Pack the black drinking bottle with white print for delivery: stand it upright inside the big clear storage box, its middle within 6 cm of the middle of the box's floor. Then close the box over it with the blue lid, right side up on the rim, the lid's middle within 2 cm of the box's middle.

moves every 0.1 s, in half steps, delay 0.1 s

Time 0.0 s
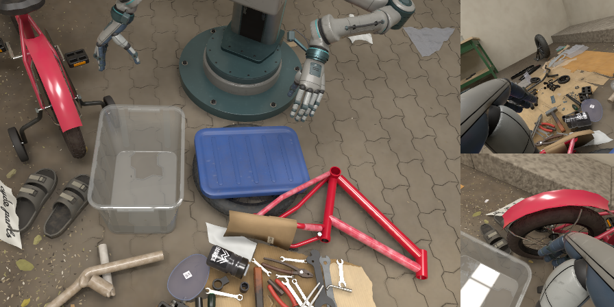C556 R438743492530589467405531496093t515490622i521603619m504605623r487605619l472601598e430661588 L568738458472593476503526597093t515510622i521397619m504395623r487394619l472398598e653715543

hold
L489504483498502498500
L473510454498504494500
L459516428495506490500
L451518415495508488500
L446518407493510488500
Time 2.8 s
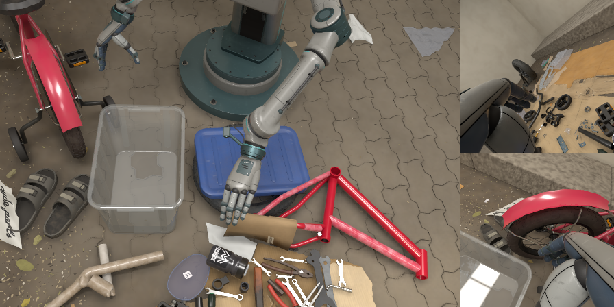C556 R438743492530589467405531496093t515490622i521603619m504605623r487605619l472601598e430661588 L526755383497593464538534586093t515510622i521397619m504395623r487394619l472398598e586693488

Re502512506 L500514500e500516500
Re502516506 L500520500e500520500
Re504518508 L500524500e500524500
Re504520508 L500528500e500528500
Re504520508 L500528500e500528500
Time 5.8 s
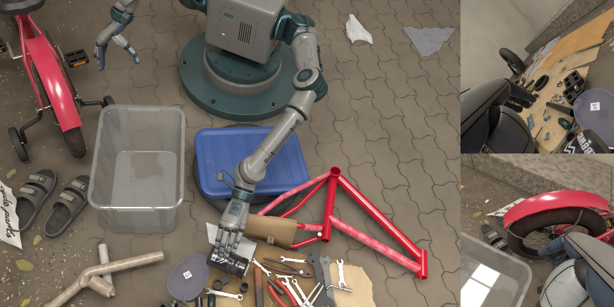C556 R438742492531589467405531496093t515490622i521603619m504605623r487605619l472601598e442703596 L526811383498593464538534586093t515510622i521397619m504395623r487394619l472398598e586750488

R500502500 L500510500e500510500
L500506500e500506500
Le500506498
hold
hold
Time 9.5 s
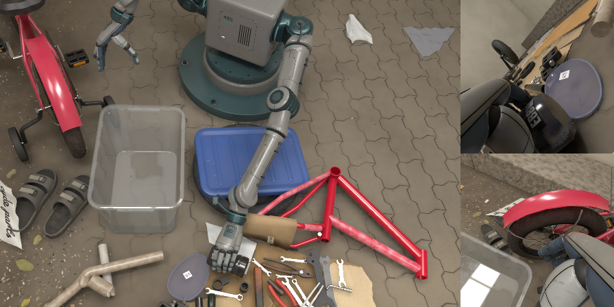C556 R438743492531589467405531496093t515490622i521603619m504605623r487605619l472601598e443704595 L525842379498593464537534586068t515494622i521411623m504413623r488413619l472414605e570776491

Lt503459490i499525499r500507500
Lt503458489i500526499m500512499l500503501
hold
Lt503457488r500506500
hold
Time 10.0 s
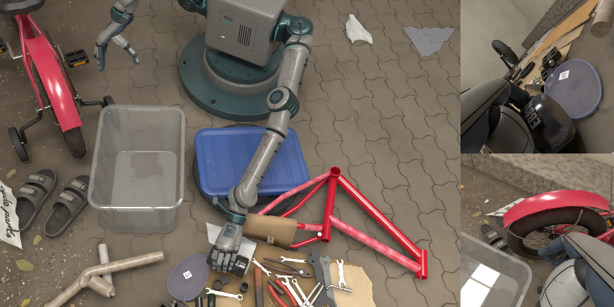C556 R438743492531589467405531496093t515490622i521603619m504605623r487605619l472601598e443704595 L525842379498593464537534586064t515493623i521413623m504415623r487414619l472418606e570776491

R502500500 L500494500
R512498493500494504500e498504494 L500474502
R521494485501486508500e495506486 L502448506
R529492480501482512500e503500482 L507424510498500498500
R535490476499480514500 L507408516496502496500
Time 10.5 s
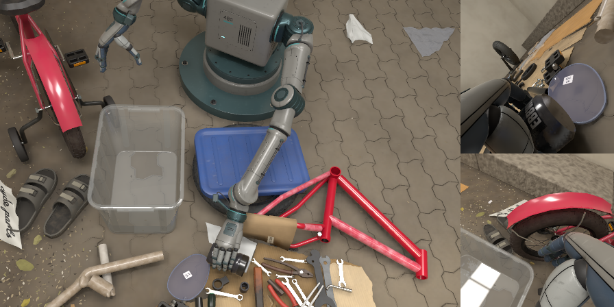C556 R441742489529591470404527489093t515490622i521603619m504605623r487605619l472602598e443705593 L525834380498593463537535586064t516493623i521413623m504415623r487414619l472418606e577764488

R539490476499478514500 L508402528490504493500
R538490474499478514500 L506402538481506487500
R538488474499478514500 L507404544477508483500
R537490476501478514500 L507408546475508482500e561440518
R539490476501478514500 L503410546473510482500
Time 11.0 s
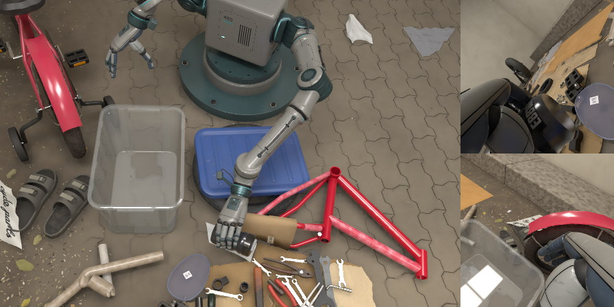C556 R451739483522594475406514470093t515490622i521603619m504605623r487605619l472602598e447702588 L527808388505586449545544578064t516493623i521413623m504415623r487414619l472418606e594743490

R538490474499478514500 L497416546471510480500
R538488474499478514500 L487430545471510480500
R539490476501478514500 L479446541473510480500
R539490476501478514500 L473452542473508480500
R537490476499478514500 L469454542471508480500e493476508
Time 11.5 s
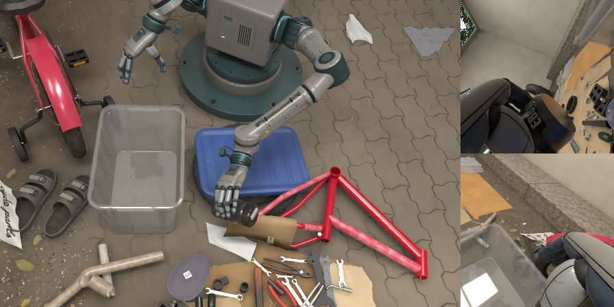C556 R462736476513597479413502450093t515490622i521603619m504605623r487605619l472602598e453700582 L524788400513567427560553559064t516493623i521413623m504415623r487414619l472418606e599732494

R538490474499476514500 L469456542471510480500
R538490474499478514500 L470458540471510482500
R537492476499478514500 L470456540471508482500
R539496476499478514500 L470460540471508482500
R539496476499478514500 L468466540471510480500
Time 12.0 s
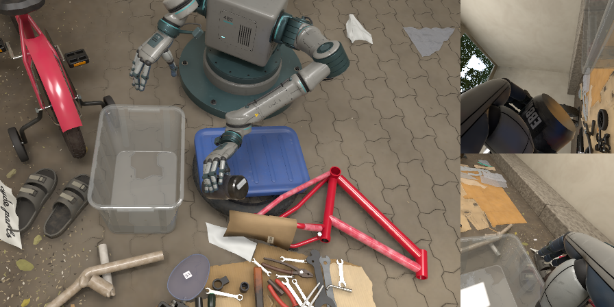C556 R472734469504598481426490433093t515490622i521603619m504605623r487605619l472602598e458700576 L516774411516541410574555538064t516493623i521413623m504415623r487414619l472418606e596725497

R539498476501478514500 L469476542471510480500e476484506
R539498476501478514500 L469488542471508482500t501458487r501506500e472488502
R541502475499478514500 L469496542471508482500e466490502
R539500476499478514500 L469500542471510482500
R539500476499476514500 L470502540471510482500
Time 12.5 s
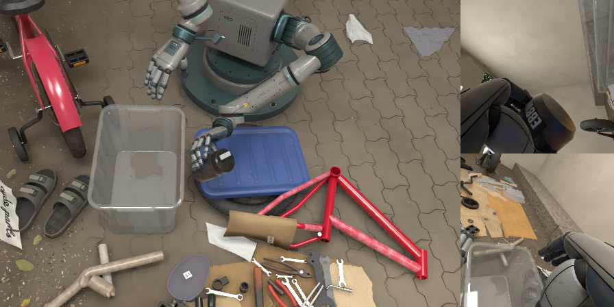C556 R482734462494598481444481419093t515490622i521603619m504605623r487605619l472602598e463700571 L507769422512512401586548516064t516492623i521413623m504414623r488414619l472418606e588722498

R539500476499476514500 L470502540471508482500
R537500476499478514500 L469502542471508480500
R539500476499478514500 L469502542471508480500
R537500476499478514500 L470500540471508482500e462498504
R537502478501480514500 L470502538473510482500
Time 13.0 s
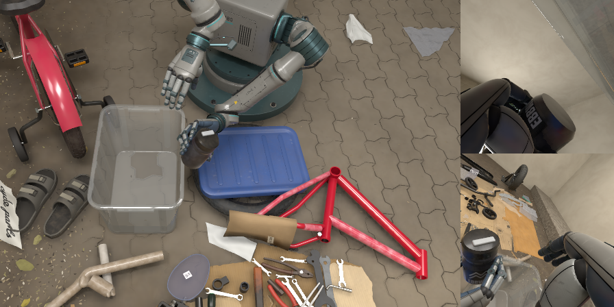C556 R492734455485597479466475409093t515490622i521603619m504605623r487605619l472602598e467701565 L498768433503483402594533497064t516492623i522413623m504414623r488414619l472418606e576720500

R535500478501480512500 L472500538473510482500
R527500482501484510500 L476500532477506485500
R519500487498488506500 L481500523481504489500
R512500493498494504500 L491500511490502493500
hold
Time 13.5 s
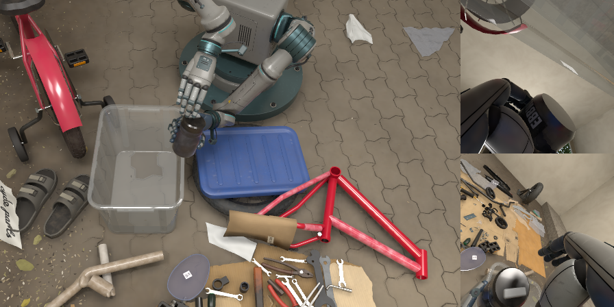C556 R499734450479595477482473405093t515490622i521603619m504605623r487605619l472602598e471702561 L491768442493463408597518485064t516492623i522413623m504414623r488414619l472418606e569719501

L500498500
hold
R500502500t500501500i500499500r500499500l500499500
R496518496t500506501i500497501m500498500
R491536491t500503500i500498501m500497500r500497500l500498501
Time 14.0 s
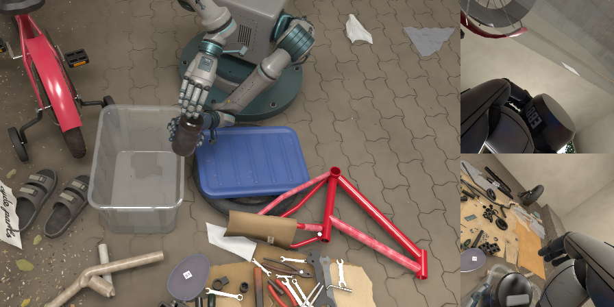C556 R499735450478595476482472406093t515492622i521602619m504605623r487605620l472601599e470703561 L491767442493462408597518485064t516492623i522413623m504414623r488414619l472418606e569719501

R489546489t500507501i500497501r500498500l500499501
R487546489t500502500m500496500r500496500l500498501
R489546489t500503499i500497501m500495500r500495500
R489544489t500502499m500495500l500499501
R492536493t500503500i500498501m500495500r500496500
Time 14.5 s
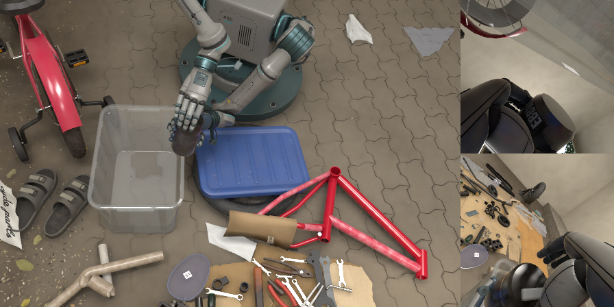C556 R496747447479595476482472406086t515498622i521598621m504598623r488598620l472598600e468706558 L491768442493463408597518485064t516492623i522413623m504414623r488414619l472418606e569719501

R494526494t500505500i500496501m500495500r500496500
R498512496i500496501m500495500r500496500l500498501
Rt500504500i500496501m500495500r500496500l500497502
R500500500t500503500i500497501m500495500r500496500
Rt500503500i500496501m500495500r500496500l500498501
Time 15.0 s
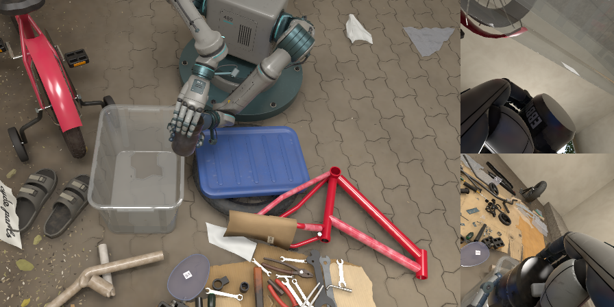C556 R495751446479595476482472406074t515503622i521593622m504591623r488592620l472596602e467707557 L491767442493463408597518485064t516492623i522413623m504414623r488414619l472418606e569719501

Rt500503500i500495501m500495500r500496500l500497501
Rt500503500i500495501m500495500r500496500l500496502
Rt500498500i500499500m500495500r500496500l500497501
Ri500501500m500495500r500496500l500499500
Rm500495500r500496500l500497501
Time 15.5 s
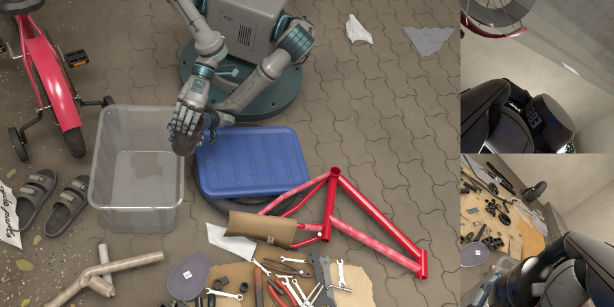C556 R495751446478595476482472406069t515503622i521590623m504583623r488586620l472592603e467707557 L491767442493463408597518485064t516492623i522413623m504414623r488414619l472418606e569719501

Rm500499500r500496500l500496501
Rt500516500i500492501m500496500r500496500l501491503
Rt501532496i499483501m500492498
Rt503542491i499477500m500487497
hold
Rt503542489i500478499m501484497r500497500l500497501 Lt499467493i499519499m501508499r500505500
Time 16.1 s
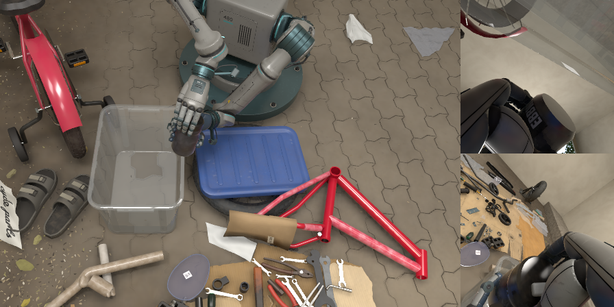C556 R495751446478595477482473406062t515507623i521585623m504582623r488581620l473583606e467707557 L491767442493462408597518485064t515492623i522413623m504414623r488414619l472418606e569719501

Ri500479499 Lt500489499i500506500m500503500r500502500
Lt500501500i500499500m500499500r500499500l500499500
Lt500503500i500497500m500497500r500497500l500497499
Lt500504500i500495500m500495500r500495500l500495499
Lt500515498i500485496m500484500r500484500l500484494
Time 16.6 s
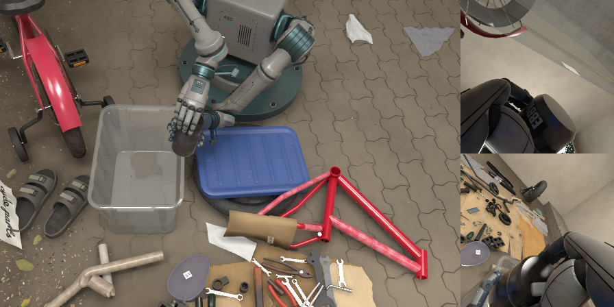C556 R495751446478595477482473405061t515507623i522585623m504582623r488578620l473580607e467707557 L491767442493462408597518485070t516496623i522410623m504412623r488412619l472416606e569719501

Lt500519497i500486496m500483500r500486501
Lt500512498
Lt500503500i500497499m500495499l499494497
Lt500497501r500497499
L500502504
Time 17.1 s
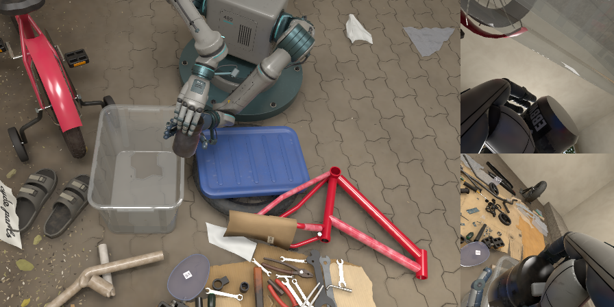C556 R495751446479595476482472406061t515508623i522585623m504583623r488578620l473580607e467707557 L491767442493463408597518485093t515512621i522396619m504395623r488397620l472400599e569719501

R497498490500500498500 L504512530
R494494476500502498500 L508524558500500502500e488500503
R490492463502506496500 L518528565506498506500e492502501
R481492455504508496500 L529526554515494509500e502500500
R460500464505514492500 L540514528521492515500e520498497
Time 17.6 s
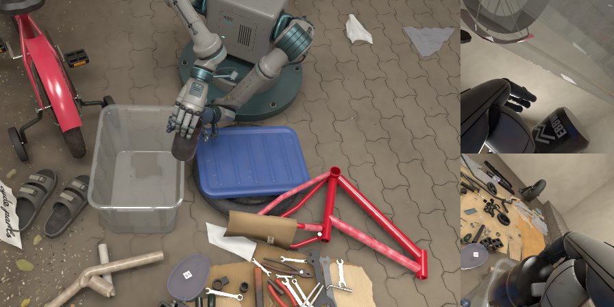C556 R494750440480596478479474406061t515508623i522585623m504583623r488578620l473580607e470711552 L494773453494466406597521487093t516510622i522396619m504395622r488394619l471398598e568719502

R438508478507520488500 L546504501525490518500
R421514493509524485500 L549498487527488520500
R412518504509528485500 L547498485527488520500
R408520510509528483500 L545498487527488520500
R408524510511528483500 L543496487529488520500e564502496
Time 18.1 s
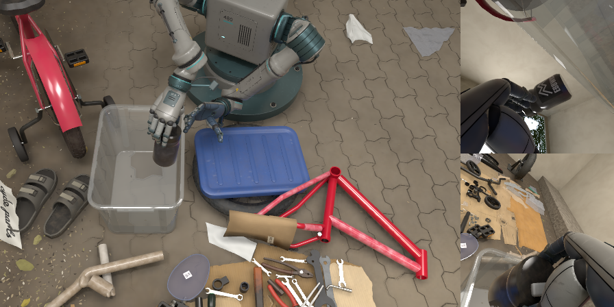C556 R474753437489599489456486411061t515508623i522585623m504583623r488578620l473580607e466716549 L507774453508490401592539503093t516510622i522396619m504395622r488394619l471398598e581718501

R415540511511526485500 L539496489529490520500e566506496
R427558513509520487500 L538494492527490520500e562506500
R447578513505512492500 L535494490527488518500e562508502
R469594514504506498500 L535494490527488518500
R479600513t504541488i498478499 L535494490529488520500
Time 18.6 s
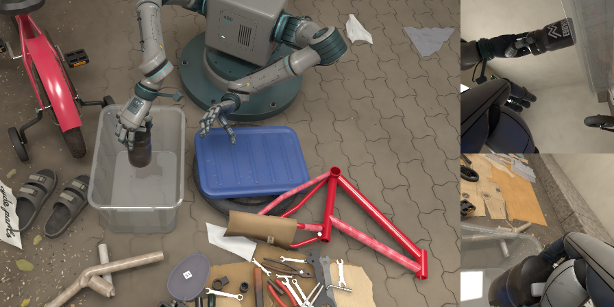C556 R456769441500600498440499420061t515508623i522585623m504583623r488578620l473580607e457723549 L518774450518520404582552525093t516510622i522396619m504395622r488394619l471398598e598720501

R481598513 L535494490527490520500
R485600511 L535494488527490520500
R487602511e482528495 L537494488529488520500
R492600506502500500500e491532489 L535494488527488520500
R496598504e495536484 L537494488527490520500
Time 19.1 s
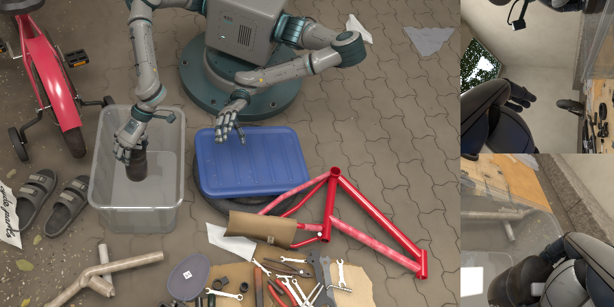C556 R451797444500600499440499420061t517508623i521585623m504583623r488578620l473580607e451730548 L528774447521548415567556548093t516510622i522396619m504395622r488394619l471398598e615724504

R498590502e497536484 L539494489529490520500
R500576500e501532486 L539492489529488520500
R500558500 L539494489527488518500
R500544500t501541488 L541494489527490520500
R498532500 L542496491527490520500
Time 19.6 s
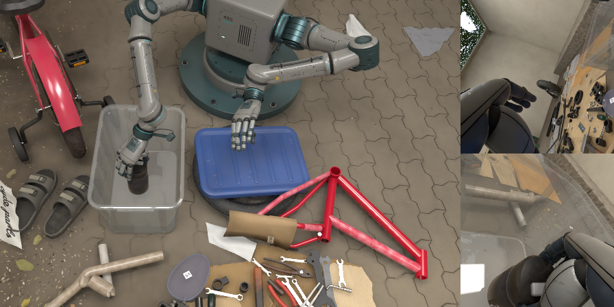C556 R451818444500600500440500420061t517508623i521585623m504583623r488578620l473580607e451738544 L539773445517573433551552569093t516510622i522396619m504395622r488394619l471398598e630733510

R500524500 L538496492525490518500
R500512500 L532496492523490515500
L522496495517494511500
R500500500 L512498497508496507500
hold
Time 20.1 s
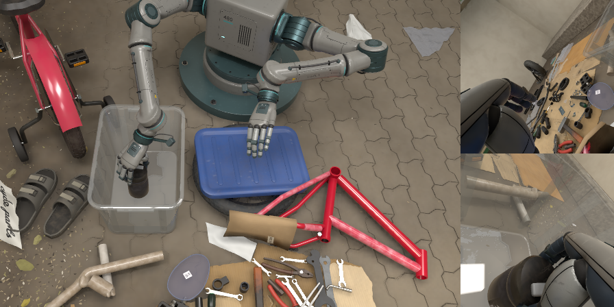C556 R451822444500600500440499420061t516508623i521585623m504583623r488578620l473580607e451740544 L547773444510586451538543582093t516510622i522396619m504395622r488394619l471398598e637738514

hold
L500500500
Rt500532493i500484500m500487498
Rt500511499i500495500m500496499
Rt500499500i500501500m500501500r500501500l500501500
Rt500497500i500503500m500503500r500504500l500503499
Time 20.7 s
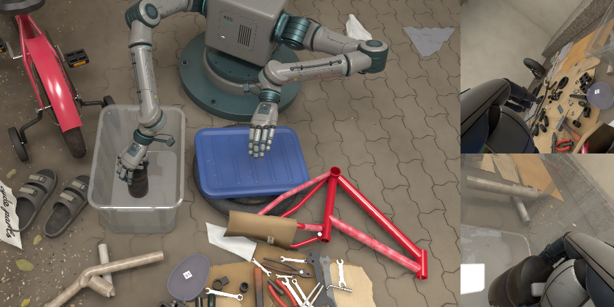C556 R451822444500600500440500420063t516507623i521586623m504584623r488578620l473580607e451740544 L547773444510586451537543582093t516510622i522396619m504395622r488394619l471398598e637738514

Rt500495499i500504499m500505500r500506500l500505499
Rt500486498i500514497m500515500r500516500l500513496
Rt500488498i500514497m500512500r500514500
Rt499495499i500509498r500511500l500508497
R500494500t499500500i500503499m500504500r500507500l499507497 L500500500502500500500i500501500m500501500
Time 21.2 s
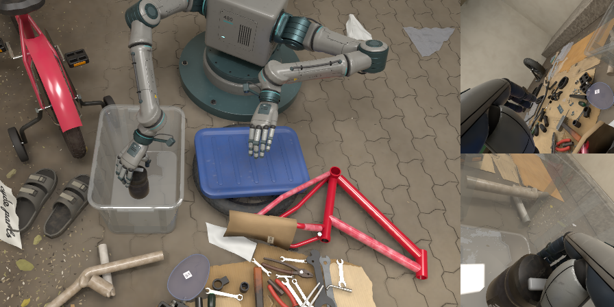C556 R451822444500600500440499420091t516493622i521601620m504597623r488594620l473592603e451740544 L547773444510586451537543582093t516510622i522396619m504395622r488394619l471398598e636738514

R500468500i500498501r500506500 L502504498506498504500
R500436500t500498500i500499500m500504500r500505500l499506497 L502510498510496507500t499498500m500502500r500501500l500501500
R500410504500498500500r500504500l500503498 L504514498513496509500t499499500i500501500
R499396508500494498500i500501500 L504516496515494511500t500499500i499500500r500502500l500501501
R499394514498492498500 L504518496517492511500t500499500i500501501
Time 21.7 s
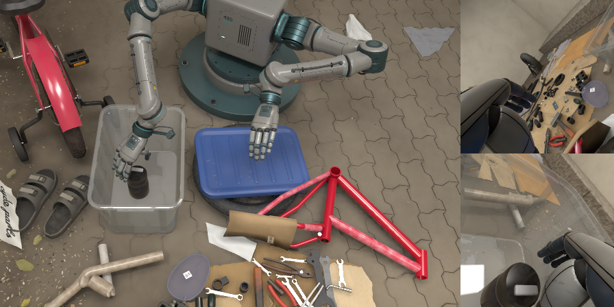C556 R451807445500600499441499420093t515493622i521601620m504602623r488603620l472600599e450731548 L548775444506591458533538587093t515509622i522397619m504396622r488395619l471399599e637739513

R499396520498490500500l500499501 L504518496519492511500i500499500m500501500r500502500
R504396526498486500500 L504518496519494513500t500495501i500502501m500503501
R510398529496482498500 L504518496519494513500t500498500r500501500l500501501
R534422538496478498500l500501499 L504518496517494513500t500495501
R561448546494474500500 L504518496517492513500t500500499i500502501m500501500r500501500
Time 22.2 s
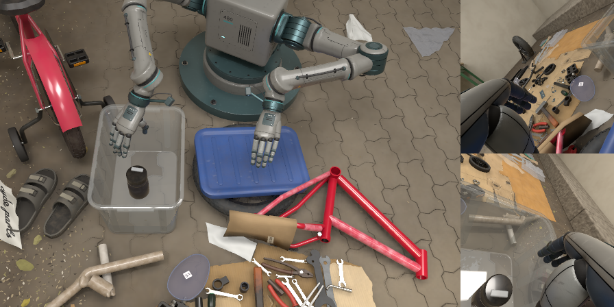C556 R453779451501600496452496412093t515492622i521602620m504602623r488603620l472599600e445719562 L548781443497597475523525594091t515505622i521399620m504399623r488398619l471400599e637740513

R581474549494472498500 L504520496519492513500t500496501i500502501
R593492550494472498500 L506518494519492513500t500501499m500501499r500502500l500501501
R597504550494472498500 L506518496519494511500t500496501i500502501m500501500
R597504550494472498500 L504518496517494511500t500502499i500501500m500499500r500502500l500502501
R595504550496472498500 L504520496517492513500t500501499m500501500
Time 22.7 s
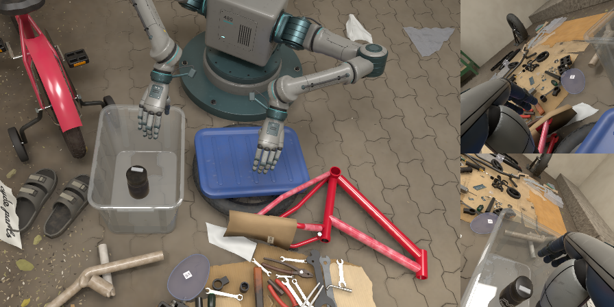C556 R476774465502599489476490403093t515492622i521602620m504602623r488603620l472600599e441714572 L549786442487599491515511598086t515502623i521402621m504400623r488400619l472402600e637742513

R593504548494472498500 L506520496519492513500t500502500m499500500
R595504548494470498500 L504520496519494513500t500495501i500503501m500502500
R595502548494470498500 L504520496517494513500t500498500i500502500m500502500r500501500l500501500
R595504550494472498500 L506520496517492513500t500494500i500502500
R593504550494472498500 L506520496519492511500t500500499m500502500r500502500
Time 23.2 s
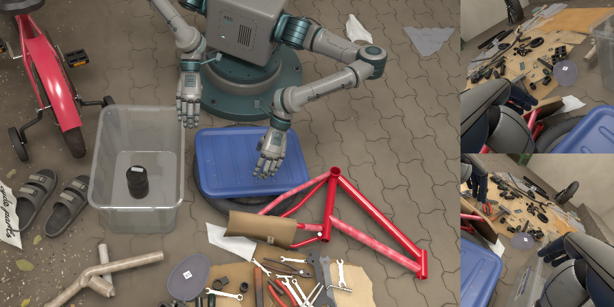C556 R503775478506599484503484401093t515492622i521602620m504602623r488603620l472600599e442712574 L550792442475597506507495600083t515501622i521404621m504402623r488402619l472404601e637744512

R593504548494472496500 L506520496519494511500t500497500i500503501l500501501
R593502548494472498500 L504520496517494513500t500493500i500504501m500504500l501502501
R593504548494472498500 L504522496517492513500t500495500i500503501m500503500l501503501
R593506546494472498500 L502526496517492513500t499500500i500499500m500501500l500501500
R591522546494470498500 L500538494519494513500t499505500r499501500l500501501
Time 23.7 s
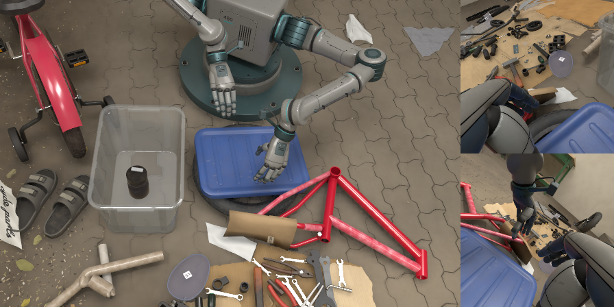C556 R529776491512597480529477407093t515492622i521602620m504602623r488603620l472600599e447710570 L551797441463591521502479598073t516494622i521408622m504406623r488403619l473406602e637746511

R583540543494470498500 L498548494519494511500t500505500
R566564534494472498500 L494552494515494511500i500499500
R554582527494474498500 L494550494513494509500t500502500l500499499
R546596525494474498500e504566432 L494544496510494507500
R540596524494474498500e500582432 L494532498508496505500
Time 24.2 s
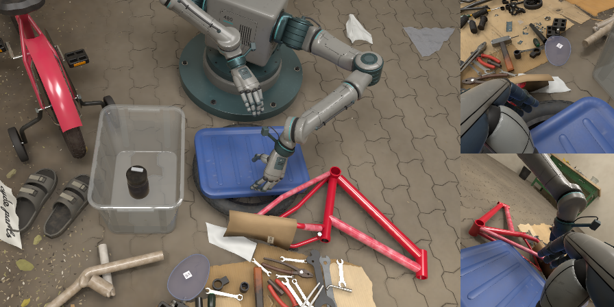C556 R549792501518596478552472419093t515492622i521602620m504602623r488603620l472600599e452718555 L549810440453582531500464593079t515500622i521406622m504405623r487404619l473406602e634748508

R537596522494476498500 L498518498504498504500
R537592520494478498500
R531578516496480498500
R523558511496484498500
R512530505
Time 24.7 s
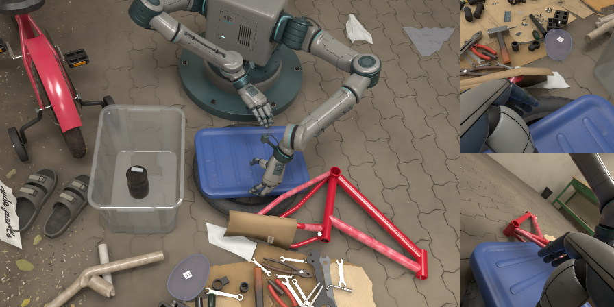C556 R559815506523595478567468433093t515492622i521602620m504602623r488603620l472600599e454738542 L548813440451580533499461592080t515500622i521406622m504405623r487404619l473405602e634749507

R504510504
R500500500
hold
hold
hold
R498522496e498524494 L494526498504498500500
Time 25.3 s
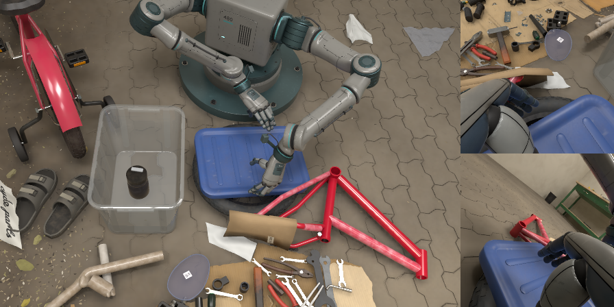C556 R560818506524594477568467435093t515492622i521602620m504602623r488603620l472600599e455739542 L548813440451580533499462592080t515500622i521406622m504405623r487404619l473405602e634749508

R497542490e495544490 L490550497506498500500e483514481
R497548490 L492556499e485514485
R497540492 L496544500
R499530490 L498534502
R501518488 L502528504
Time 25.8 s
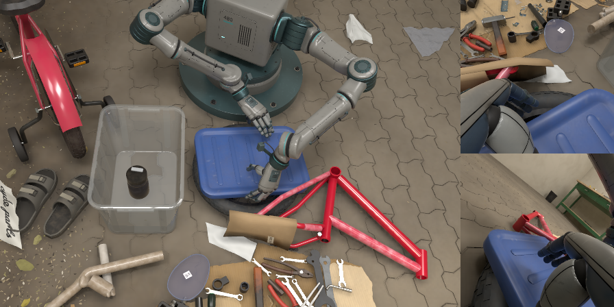C556 R559828504524594478568467435093t515492622i521602620m504602623r488603620l472600599e454749539 L547825440451580535498459591080t515500622i521406622m504405623r487404619l473405602e631751504

R501508486 L504514508
R503502484 L507506514
R503500482 L505500518
R503500484 L501500520
R501500484 L499500518
